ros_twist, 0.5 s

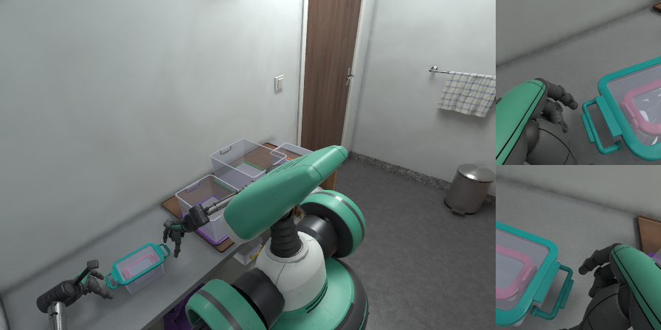R 549 88 63, 4 42 -91, 100 -10 0, 53, tips 15 0 124, 15 93 125, 6 44 74, -10 40 66, -21 39 60. L 571 331 62, -4 -42 -91, -100 8 0, 54, tips 15 0 125, 15 -94 125, 6 -43 74, -10 -40 66, -21 -39 60. Base. Camera -191 352 866, 61 -58 -54, -71 -70 -6

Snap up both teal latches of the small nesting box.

right_twist: {linear: {x: 0.000, y: 0.000, z: 0.000}, angular: {x: 0.00, y: 0.00, z: 0.00}}
right_gripper: {position: 0.030}
right_thumb: {thumb_x: 0.000, thumb_y: 0.018, thumb_z: 0.000}
right_index: {index_x: 0.000, index_y: -0.021, index_z: 0.000}
right_middle: {middle_x: 0.000, middle_y: 0.000, middle_z: 0.000}
right_ring: {ring_x: 0.000, ring_y: 0.000, ring_z: 0.000}
right_little: {little_x: 0.000, little_y: 0.000, little_z: 0.000}
left_twist: {linear: {x: 0.000, y: 0.000, z: 0.000}, angular: {x: 0.00, y: 0.00, z: 0.00}}
left_gripper: {position: 0.028}
left_thumb: {thumb_x: 0.000, thumb_y: -0.023, thumb_z: 0.000}
left_index: {index_x: 0.000, index_y: 0.021, index_z: 0.000}
left_middle: {middle_x: 0.000, middle_y: 0.000, middle_z: 0.000}
left_ring: {ring_x: 0.000, ring_y: 0.000, ring_z: 0.000}
left_little: {little_x: 0.000, little_y: 0.000, little_z: 0.000}
cmd_vel: {linear: {x: 0.000, y: 0.000}, angular: {z: 0.000}}
